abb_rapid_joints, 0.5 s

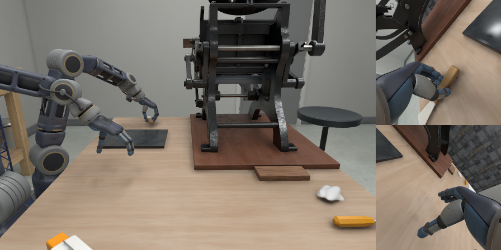R joints 3 -24 17 130 -3 35 20, 508 -39 78, 4 5 -100, 100 -5 3, 81, tips 13 -11 103, 18 89 104, 3 90 105, -10 89 102. L joints 42 12 -14 104 43 45 -74, 550 472 24, 0 0 -100, -99 -12 0, 20, tips 13 -20 105, 18 -53 105, 3 -51 106, -10 -50 102. Torso joints 96. Camera 721 -753 387, 1 95 -31, 100 -1 0
T_ROB_R: MoveAbsJ [3.1,-24.5,16.8,130.5,-2.5,34.9,20.0], vmax, fine, tool0;
T_ROB_R: g_MoveTo 80.6;
T_ROB_R: Set_thumb [12.6,-10.8,103.1];
T_ROB_R: Set_index [17.9,88.8,104.0];
T_ROB_R: Set_middle [3.0,89.6,105.3];
T_ROB_R: Set_ring [-10.2,89.5,102.0];
T_ROB_L: MoveAbsJ [42.4,12.4,-13.6,104.2,43.2,45.4,-74.2], vmax, fine, tool0;
T_ROB_L: g_MoveTo 19.5;
T_ROB_L: Set_thumb [13.0,-20.2,104.9];
T_ROB_L: Set_index [17.6,-53.3,105.0];
T_ROB_L: Set_middle [3.5,-51.3,105.7];
T_ROB_L: Set_ring [-10.5,-49.6,102.5];
Set_torso [96.5];

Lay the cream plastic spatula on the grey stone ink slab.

T_ROB_R: Set_thumb [13.1,-10.4,103.6];
T_ROB_R: Set_index [17.9,89.0,104.0];
T_ROB_R: Set_middle [3.0,89.8,105.3];
T_ROB_R: Set_ring [-10.2,89.7,101.9];
T_ROB_L: MoveAbsJ [41.7,11.1,-14.3,100.8,40.1,48.9,-69.9], vmax, fine, tool0;
T_ROB_L: g_MoveTo 1.7;
T_ROB_L: Set_thumb [14.5,-44.7,97.4];
T_ROB_L: Set_index [16.7,-40.3,101.5];
T_ROB_L: Set_middle [3.4,-46.0,103.0];
T_ROB_L: Set_ring [-10.6,-44.3,100.8];
